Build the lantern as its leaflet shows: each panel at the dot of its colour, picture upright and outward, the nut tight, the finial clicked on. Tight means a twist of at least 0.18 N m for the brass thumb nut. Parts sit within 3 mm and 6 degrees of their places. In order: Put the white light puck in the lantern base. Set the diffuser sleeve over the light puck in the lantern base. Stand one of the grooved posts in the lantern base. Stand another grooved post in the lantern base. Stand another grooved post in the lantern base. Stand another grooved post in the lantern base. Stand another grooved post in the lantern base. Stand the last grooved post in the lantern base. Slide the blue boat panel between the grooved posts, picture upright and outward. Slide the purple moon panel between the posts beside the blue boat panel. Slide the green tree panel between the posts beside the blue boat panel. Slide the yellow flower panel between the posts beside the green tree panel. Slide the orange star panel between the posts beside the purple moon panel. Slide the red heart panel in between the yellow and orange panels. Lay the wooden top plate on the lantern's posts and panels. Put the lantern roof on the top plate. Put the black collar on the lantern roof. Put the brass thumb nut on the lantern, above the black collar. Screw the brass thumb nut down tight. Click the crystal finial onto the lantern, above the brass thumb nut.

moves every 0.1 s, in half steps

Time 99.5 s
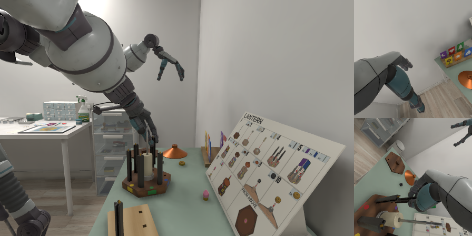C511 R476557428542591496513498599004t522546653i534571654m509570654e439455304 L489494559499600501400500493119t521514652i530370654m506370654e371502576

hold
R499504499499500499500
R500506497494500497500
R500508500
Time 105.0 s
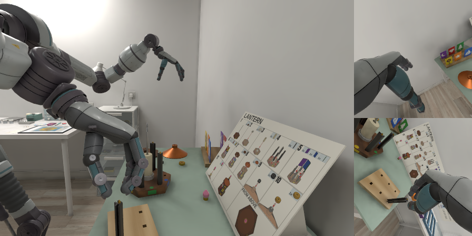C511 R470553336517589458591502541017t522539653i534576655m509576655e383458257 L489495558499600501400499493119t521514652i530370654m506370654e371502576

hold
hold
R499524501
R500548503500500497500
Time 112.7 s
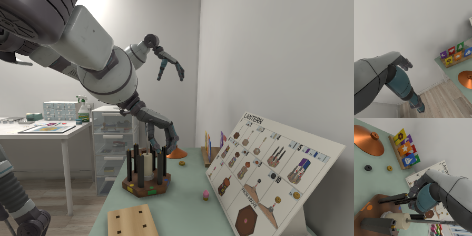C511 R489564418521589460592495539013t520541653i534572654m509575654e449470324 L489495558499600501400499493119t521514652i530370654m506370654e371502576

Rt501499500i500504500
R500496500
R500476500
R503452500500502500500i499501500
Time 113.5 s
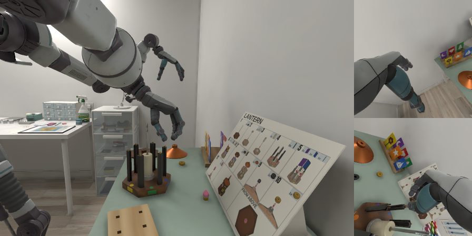C511 R493550420520590460594494535017t521539653i533577654m509577654e450462326 L489494558500600501400500493119t521514652i530370654m506370654e371502576

R562492520
R525498509501504499500
hold
hold
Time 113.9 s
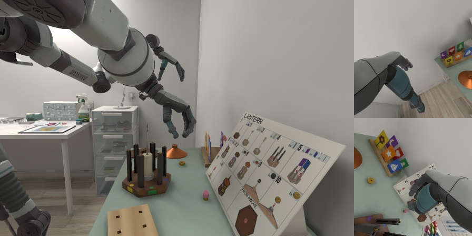C511 R504549423517590460596494528017t521539653i533577654m509577654e452462330 L490495559499600501400499493119t521514652i530370654m506370654e371502576

hold
hold
hold
R501502501
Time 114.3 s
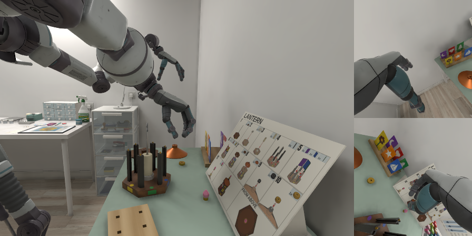C511 R504549423517590460596494528017t521539653i533577654m509577654e452462330 L489495559499600501400499493119t521514652i530370654m506370654e371502576

hold
hold
hold
hold
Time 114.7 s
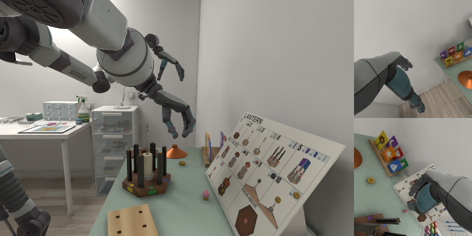C511 R504549423518590460596494528017t521539653i533577654m509577654e452462330 L489494558499600501400499493119t521514652i530370654m506370654e371502576

Rt500498501i500503501
Rt500487503i499516504m499491493
Rt500469503i496532503m498478471
Rt501460500i493542498m499479453
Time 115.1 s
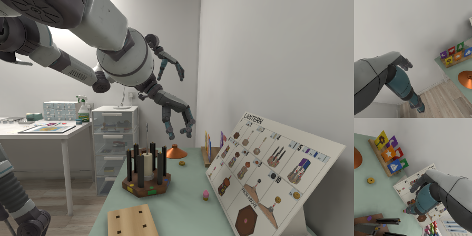C511 R504549423518590460596494528042t521518657i531602658m507558633e452462330 L489495558499600501400499493119t521514652i530370654m506370654e371502576

Rt501462496i490535494m500490453
Rt501476495i493520495m501499474
Rt500488497i496507498m501499490
Rm501501495
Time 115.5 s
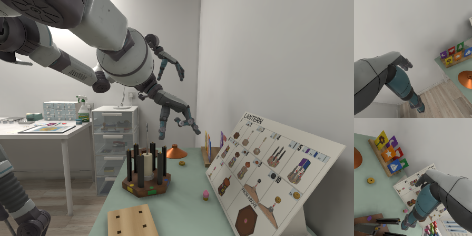C511 R504549423518590460596494528085t522486652i522630653m508553596e452462330 L489495559499600501400499493119t521514652i530370654m506370654e371502576

Ri499500500
hold
R503502503t500508502i499497501
R508502509500504500500t500511502i500494502
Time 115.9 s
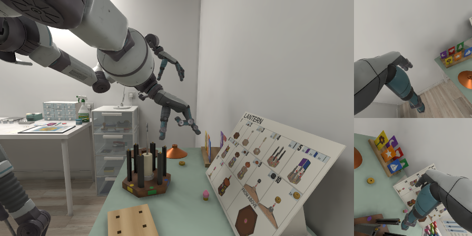C511 R504549423518590460596494528084t522488652i522629653m509555593e452462331 L489495558499600501400499493119t521514652i530370654m506370654e371502576

R513502516500506500500t500511501i500491502
R514502517501506499500t500509500i500490501
R515502516501504499500t500509500i500490500
R514500514501504499500t500510499i500490499
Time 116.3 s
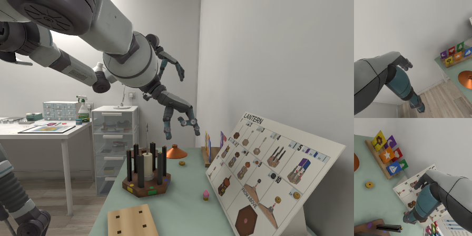C511 R507549427516590460597493524060t522504654i522614655m509555593e453464335 L489495559499600501400499493119t521514652i530370654m506370654e371502576

R517500517501506499500t500511500i500490500
R520502520501508499500t500510500i500490500
R522504526501508499500t500510500i500490500e508502534
R522504526501508499500t500509500i500490500
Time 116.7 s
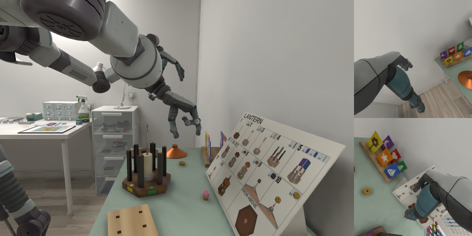C511 R512550431514590460598492518041t522517653i522601655m509555593e455465341 L489495558499600501400499493119t521514652i530370654m506370654e371502576

R524502524501508499500t500509500i500490500
R524502524501508499500t500509500i501489500
R524502524501508499500t500509500i501489500
R522504526501508499500t500509500i501489500
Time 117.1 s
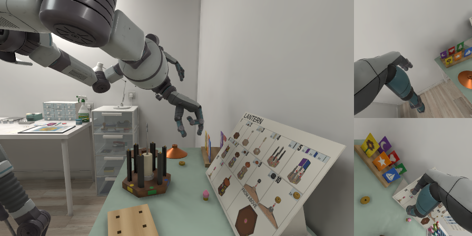C511 R517550436512591460599492512023t522528653i523587655m509555593e456467348 L489495558499600501400499493119t521514652i530370654m506370654e371502576

R522504526503508497500t500510500
R525502526503508497500t500509500i501495500
R525502526501508499500t500504500i501496500e504502538
R522504526501508499500t500500499i500498500e504502538
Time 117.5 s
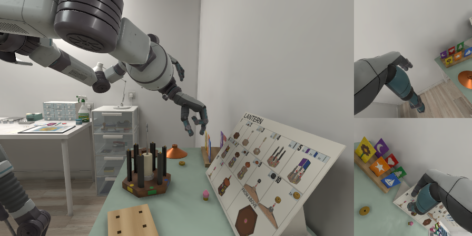C511 R522551442511591460599491506011t522536654i524580655m509555593e457469356 L489495558499600501400499493119t521514652i530370654m506370654e371502576

R522504526503508497500t500504499i500494499m500500498e503506537
R524504524503508497500t500501500i500499500m500499500
R524500524501508499500t500503499i500497499m500499500
R524504524501508499500t499500500i500502500m500500501
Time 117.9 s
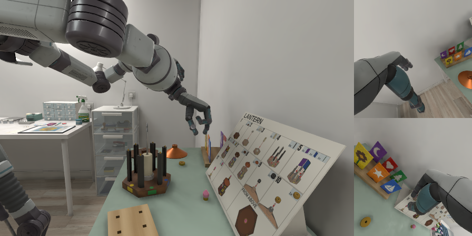C511 R527552447509592461600490499006t522539653i524576654m509554593e457470364 L489495558499600501400499493119t521514652i530370654m506370654e371502576

R524504527500508497500
R522504526501508496500t500499501
R522502526503508497500
R522504523501508499500
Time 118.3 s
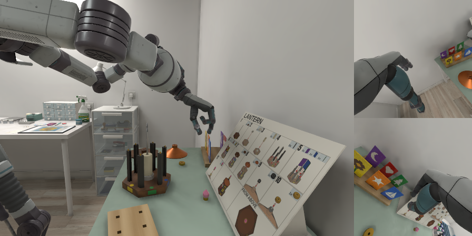C511 R531553452508592461599489494008t521538653i524578654m509554593e457473373 L489495559499600501400499493119t521514652i530370654m506370654e371502576

R521504521501508499500
R520506523500506497500
R522506523500506497500e494502542
R521506524503508497500
